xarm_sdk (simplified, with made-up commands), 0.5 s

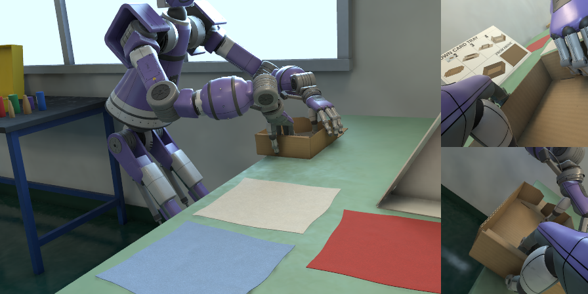R 535 -169 822, -1 -2 -100, 0 100 -2, 13, tips 16 40 122, 21 67 124, 4 68 124, -13 67 121. L 622 -8 833, 25 -24 -94, -69 63 -35, 96, tips 13 15 121, 21 -103 125, 4 -106 125, -13 -107 121. Base. Camera 1123 -1445 1228, -51 82 -27, 86 51 -8
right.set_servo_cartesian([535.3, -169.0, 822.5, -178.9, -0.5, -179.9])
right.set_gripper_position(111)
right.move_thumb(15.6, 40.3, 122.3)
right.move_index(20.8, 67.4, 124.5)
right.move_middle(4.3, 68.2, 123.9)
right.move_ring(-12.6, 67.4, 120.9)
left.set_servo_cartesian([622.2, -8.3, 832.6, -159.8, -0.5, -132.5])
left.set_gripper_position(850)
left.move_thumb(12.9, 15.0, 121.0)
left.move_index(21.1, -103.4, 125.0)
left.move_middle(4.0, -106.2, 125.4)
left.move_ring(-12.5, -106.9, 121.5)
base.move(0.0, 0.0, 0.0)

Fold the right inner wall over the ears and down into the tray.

right.set_servo_cartesian([537.1, -166.8, 824.0, -179.0, -0.4, -179.9])
right.set_gripper_position(2)
right.move_thumb(18.1, 67.4, 108.9)
right.move_index(20.5, 50.0, 119.3)
right.move_middle(4.2, 60.9, 122.4)
right.move_ring(-11.6, 63.2, 120.0)
left.set_servo_cartesian([621.0, -6.0, 819.6, -159.2, -0.1, -133.1])
left.move_thumb(10.8, 15.7, 120.4)
left.move_index(22.1, -104.9, 124.0)
left.move_middle(3.9, -105.6, 125.4)
left.move_ring(-12.5, -106.4, 121.8)
base.move(0.2, 0.1, 0.0)
